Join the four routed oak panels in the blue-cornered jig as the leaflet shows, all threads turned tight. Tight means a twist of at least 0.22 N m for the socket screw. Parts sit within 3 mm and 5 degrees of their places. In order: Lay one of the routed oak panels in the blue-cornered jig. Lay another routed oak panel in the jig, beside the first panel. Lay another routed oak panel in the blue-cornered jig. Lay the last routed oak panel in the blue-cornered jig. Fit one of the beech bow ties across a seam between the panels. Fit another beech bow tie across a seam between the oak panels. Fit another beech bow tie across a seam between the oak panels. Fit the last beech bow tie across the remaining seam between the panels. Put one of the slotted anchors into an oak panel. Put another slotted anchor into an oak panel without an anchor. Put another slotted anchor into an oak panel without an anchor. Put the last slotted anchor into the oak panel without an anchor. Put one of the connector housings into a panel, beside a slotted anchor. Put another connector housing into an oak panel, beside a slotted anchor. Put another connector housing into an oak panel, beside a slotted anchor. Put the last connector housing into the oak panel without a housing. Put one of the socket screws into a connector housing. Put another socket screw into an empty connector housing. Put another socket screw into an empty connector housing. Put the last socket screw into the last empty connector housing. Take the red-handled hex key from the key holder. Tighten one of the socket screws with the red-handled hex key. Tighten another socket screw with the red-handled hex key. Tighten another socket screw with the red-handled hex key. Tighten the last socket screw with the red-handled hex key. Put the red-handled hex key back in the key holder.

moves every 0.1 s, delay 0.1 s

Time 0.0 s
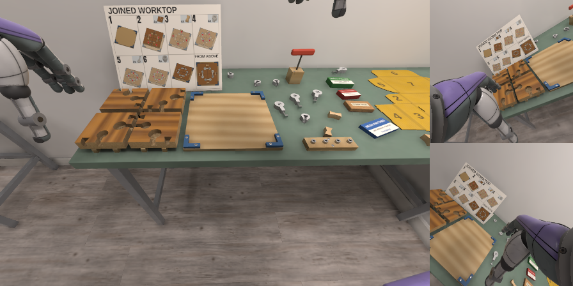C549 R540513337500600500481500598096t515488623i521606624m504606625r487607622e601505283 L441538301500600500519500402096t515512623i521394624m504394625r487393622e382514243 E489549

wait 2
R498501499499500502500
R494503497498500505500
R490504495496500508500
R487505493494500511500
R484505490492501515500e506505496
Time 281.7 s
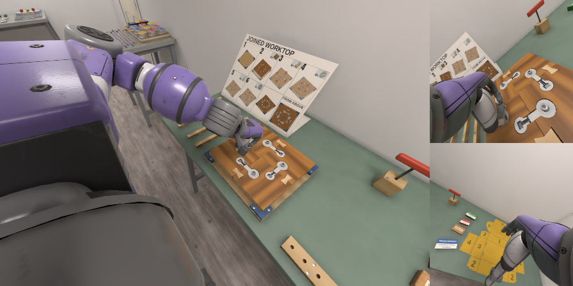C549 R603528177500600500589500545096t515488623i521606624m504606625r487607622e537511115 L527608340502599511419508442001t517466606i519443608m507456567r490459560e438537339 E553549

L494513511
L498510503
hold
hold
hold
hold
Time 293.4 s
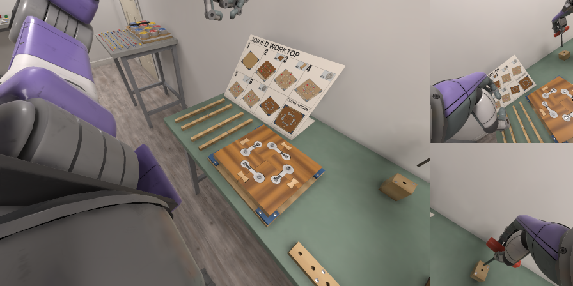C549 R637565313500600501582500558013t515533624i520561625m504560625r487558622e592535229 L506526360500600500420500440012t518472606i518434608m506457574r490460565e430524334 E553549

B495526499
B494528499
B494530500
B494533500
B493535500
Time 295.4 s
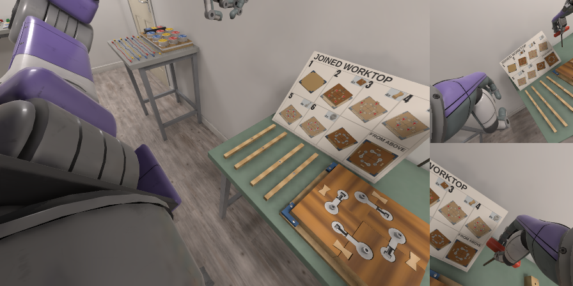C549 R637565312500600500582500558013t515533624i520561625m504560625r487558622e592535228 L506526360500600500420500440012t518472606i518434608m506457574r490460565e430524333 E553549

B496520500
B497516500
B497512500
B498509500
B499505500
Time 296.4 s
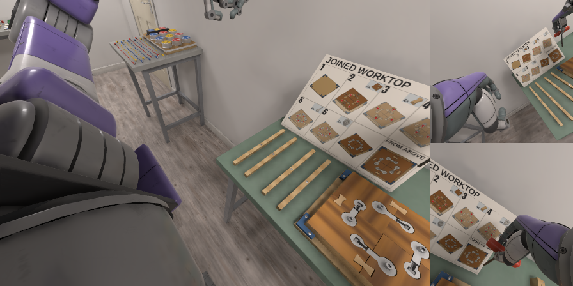C549 R637565312500600501581500558013t515533624i520561625m504560625r487558622e591535229 L505526360500600500420500440012t518472606i518434608m506457574r490460565e429524335 E553549

R485498482500494500500
R480498472500491500500
R474497463501487500500
R468497458501485501500
R465497454500484501500e511511446
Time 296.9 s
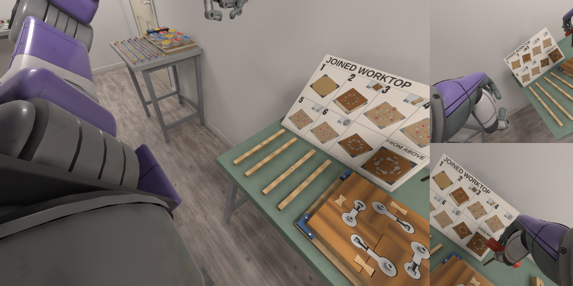C549 R626564298501600502570498571013t515533624i520561625m504560625r487558622e598542213 L505526360500600500420500440012t518472606i518434608m506457574r490460565e429524334 E553549

R465496454500483501500e507506448
R464496452500483501500
R464496452500483501500
R464497453500483501500
R466497455500484501500
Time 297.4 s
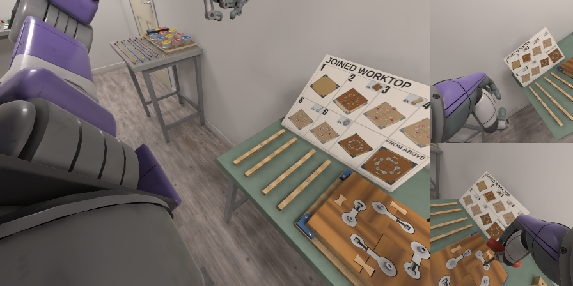C549 R607562273500600503545497589013t515533624i520561625m504560625r487558622e601547185 L506526360500600500420500440012t518472606i518434608m506457574r490460565e429524334 E553549

R471500462500486501500
R477504470500489501500
R487509483500493501500
R494512493
R499508498i501491497m500498499r501495498
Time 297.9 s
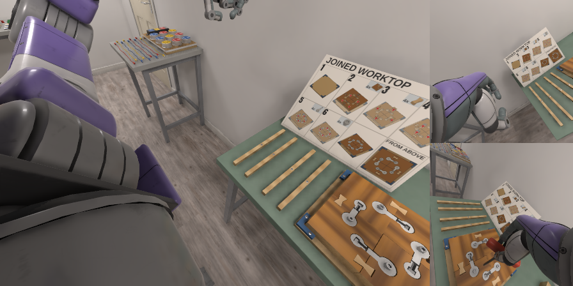C549 R595564257500600504527496596013t515533624i520561625m504560625r487558622e597548165 L506526360500600500420500440012t518472606i518434608m506457574r490460565e429524335 E553549

R500503500
hold
hold
hold
R500507500
R500515500
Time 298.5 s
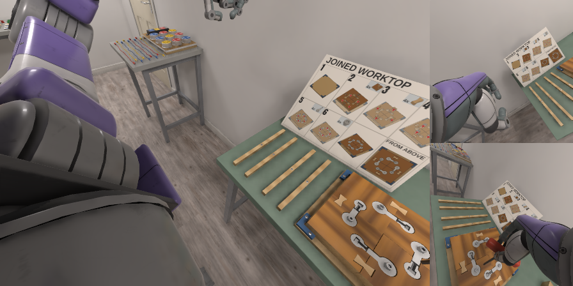C549 R595566257499600504527497596013t515532625i522561625m504560625r487558622e597548164 L506526360500600500420500440012t518472606i518434608m506457574r490460565e429524334 E553549

R499522500500501500500
R499525500e496506493
R499523500500501500500e496505494
R499518500
R500510500
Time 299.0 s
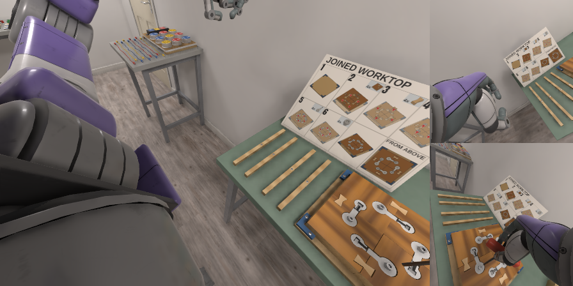C549 R595577257499600503528497596013t515532625i522561625m504560625r487558622e595552161 L505526360500600500420500440012t518472606i518434608m506457574r490460565e429524334 E553549

R500503500
hold
hold
hold
R501504500500502500500
R501508499500504500500
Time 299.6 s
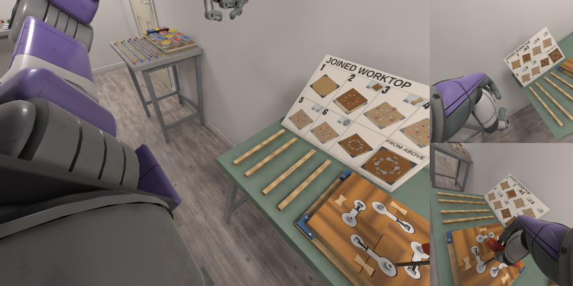C549 R595580257499600504529497596013t515532625i522561625m504560625r487558622e594553160 L506526360500600500420500440012t518472606i518434608m506457574r490460565e429524334 E553549

R500509499500503500500
R500508500
R500507500
R500506500
R501504500
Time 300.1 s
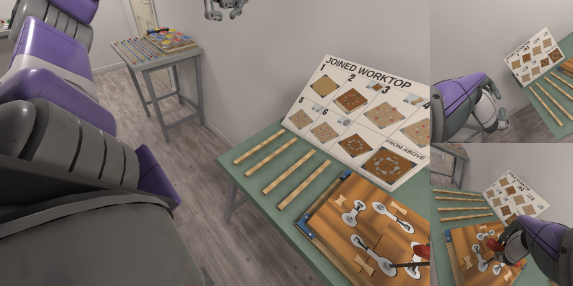C549 R595584257499600504532497595013t515532625i522561625m504560625r487558622e593554160 L506526360500600500420500440012t518472606i518434608m506457574r490460565e429524334 E553549

R501504500
hold
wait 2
R500501500
R500499500500503500500
R500499501500515500500
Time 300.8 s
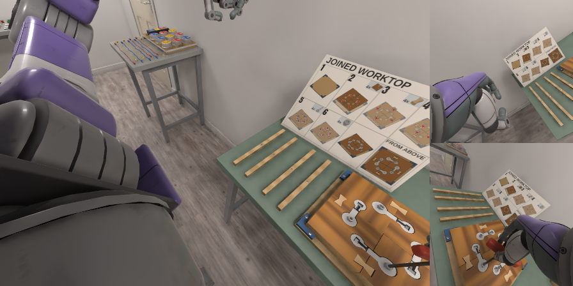C549 R595585257499600504532497595013t515532624i522561625m504560625r487558622e593555159 L506526360500600500420500440012t518472606i518434608m506457574r490460565e429524334 E553549

R500499502500525500500
R500501501500518500500
R500503501500507500500
hold
hold
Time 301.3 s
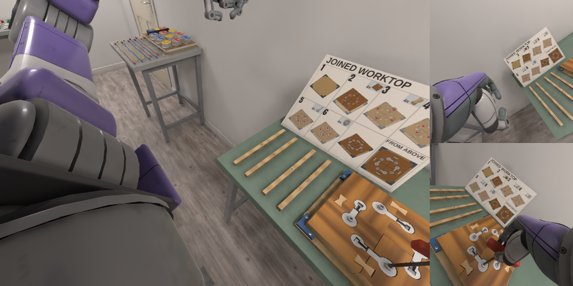C549 R595585258500600504556497583013t515532625i522561625m504560625r487558622e594557163 L506526360500600500420500440012t518472606i518434608m506457574r490460565e429524334 E553549

hold
R500501500
R500499499499498500500
R500499498500486500500
R500499498500472500500
R500499497500466500500t499517495m501499500r501495497
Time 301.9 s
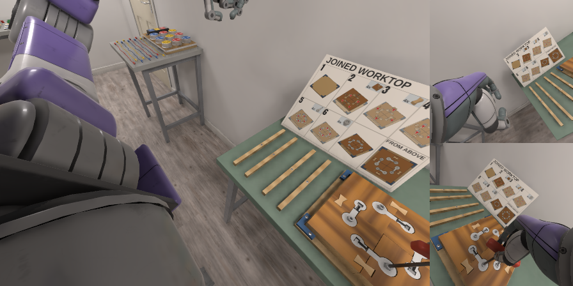C549 R595585257500600503549497587014t515532625i522561625m504560625r487558622e593556162 L506526360500600500420500440012t518472606i518434608m506457574r490460565e429524334 E553549

R500499498501467500500
R500501499501479500500
R500503500t499517494i499492497r500496498
hold
hold
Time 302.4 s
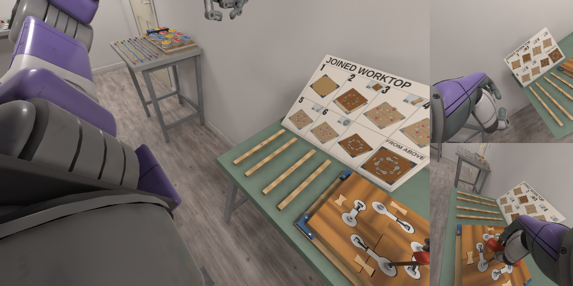C549 R595585257499600504507496600014t515532625i522561625m505561625r488558621e593554158 L506526360500600500420500440012t518472606i518434608m506457574r490460565e429524334 E553549

hold
R500500500
R500499500499498500500
R500499499500486500500
R501499498500475500500
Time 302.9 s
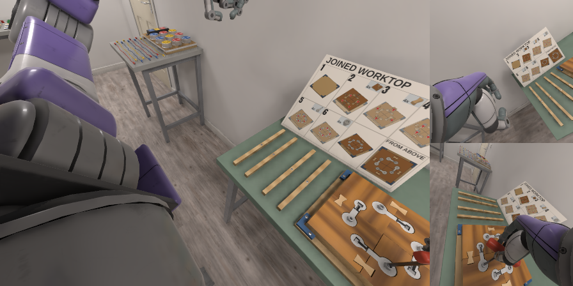C549 R595585257498600503502497600014t515533624i521561625m505561625r487558621e593554159 L506526360500600500420500440012t518472606i518434608m506457574r490460565e429524334 E553549

R501501499500481500500
R500503500
hold
hold
hold
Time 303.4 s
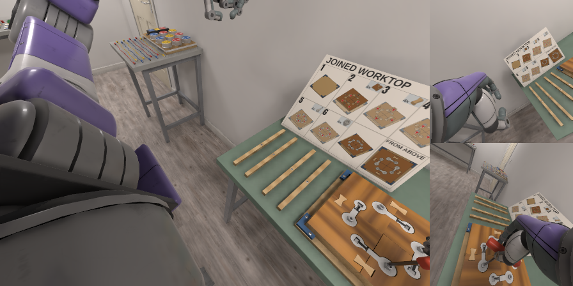C549 R595585256498600503481497598013t515533624i521561625m505561625r487558621e594554160 L506526360500600500420500440012t518472606i518434608m506457574r490460565e429524334 E553549

Rm500497499r501497499
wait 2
R500498499
R500495500
R500493501500505500500
R500494501500510500500
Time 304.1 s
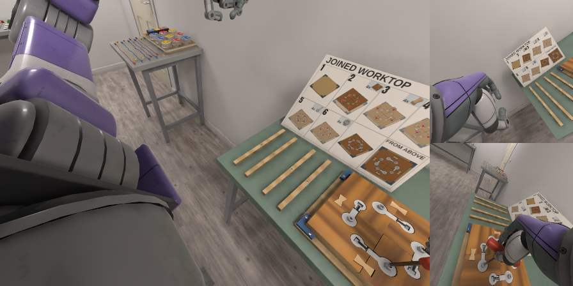C549 R595584256498600503482497598013t515533624i521561625m505561625r488559621e594554160 L506526360500600500420500440012t518472606i518434608m506457574r490460565e429524334 E553549

R500495500500514500500e500493495
R500495500500516500500
R500495501500517500500
R500496501500516500500
R500496501500516500500
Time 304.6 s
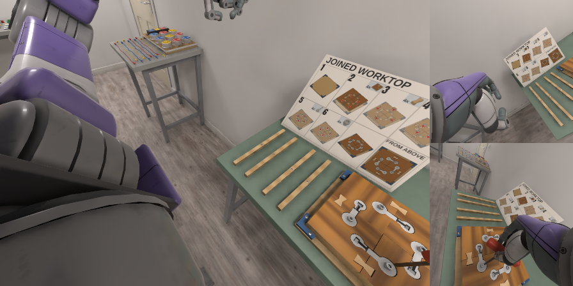C549 R595581256498600503506497600013t515533624i521561625m505561625r488559621e594552159 L505526360500600500420500440012t518472606i518434608m506457574r490460565e429524335 E553549

R500496501500515500500
R499497501500512500500
R500498501500509500500
hold
R500499500t500516494
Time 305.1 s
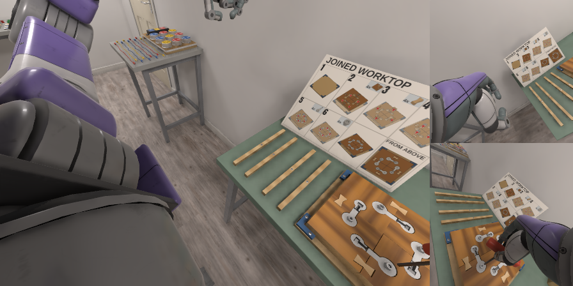C549 R595580257499600504532497595013t515533624i521561625m505561625r488559621e594552160 L506526360500600500420500440012t518472606i518434608m506457574r490460565e429524334 E553549

hold
hold
hold
R499504499500499500500
R498509498500498500500
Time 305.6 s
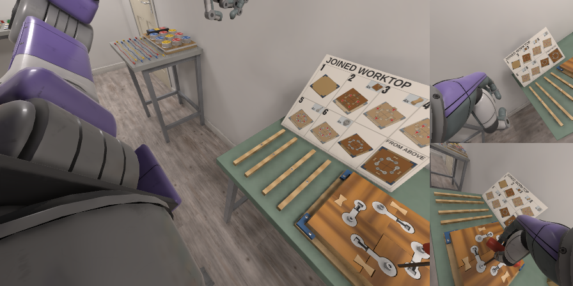C549 R595580257499600504531497595013t515533624i521561625m505561625r488559621e594552160 L506526360500600500420500440012t518472606i518434608m506457574r490460565e429524334 E553549

R498510499
R499509500
R500507500
R500506500
R500505500
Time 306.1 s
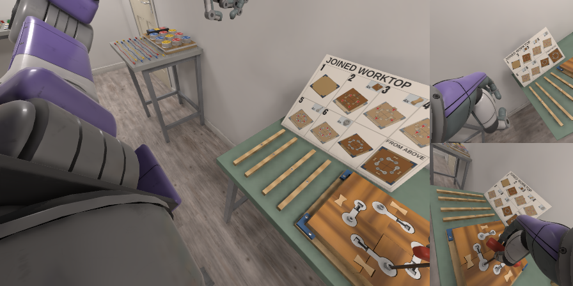C549 R594584257499600503530497595013t515533624i521561625m505561625r488559621e593553159 L506526360500600500420500440012t518472606i518434608m506457574r490460565e429524334 E553549

R500504500
hold
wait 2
R500500500
R500499500500502500500
R500499501500514500500
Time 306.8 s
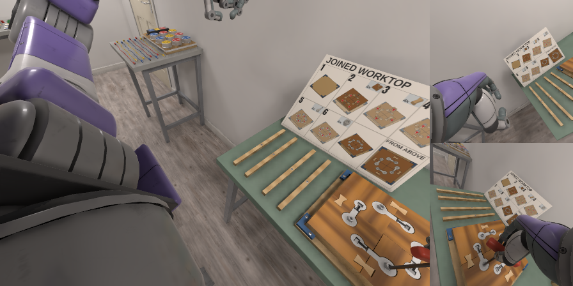C549 R594585257499600503530497595013t515533624i521561625m505561625r488559621e593554159 L506526360500600500420500440012t518472606i518434608m506457574r490460565e429524334 E553549

R500499502500525500500
R500501502500519500500t500516495m500496498r500497499
R500503501
hold
hold
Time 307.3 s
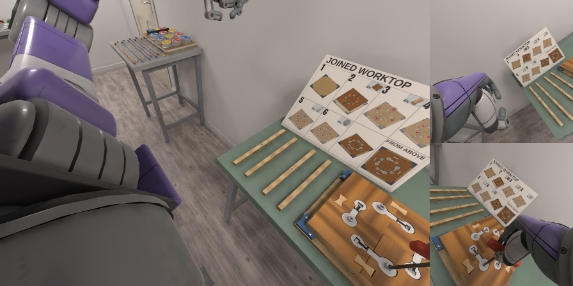C549 R594585257500600504553497584013t516533624i521561625m504560625r487559621e594556162 L506526360500600500420500440012t518472606i518434608m506457574r490460565e429524334 E553549

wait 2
R500500500
R500499500500498500500
R500499499500486500500
R499499497500472500500
R500499496500466500500
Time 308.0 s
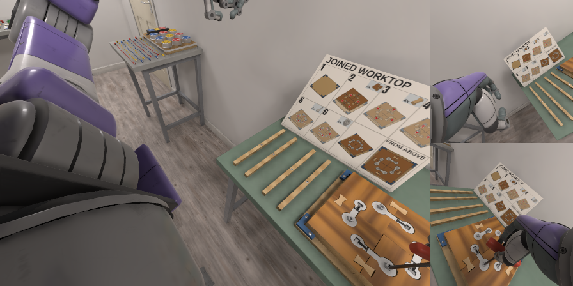C549 R594585257499600503541497591013t515533624i521561625m504560625r487559621e593555161 L505526360500600500420500440012t518472606i518434608m506457574r490460565e429524334 E553549

R501499497500467500500
R501501499500480500500
R500503500500493500500
R500503500
R500502499500500500500
